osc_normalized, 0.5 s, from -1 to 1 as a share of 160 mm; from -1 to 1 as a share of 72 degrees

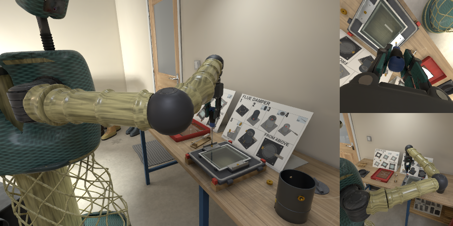R 757 -33 249, -1 0 -100, -77 64 1, 31. Base. Camera 518 -896 568, 3 94 -33, 100 -6 -6

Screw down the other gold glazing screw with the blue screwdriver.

[0.007, 0.009, -0.062, 0.000, 0.000, 0.000, 0.61, 0.000, 0.000, 0.000]
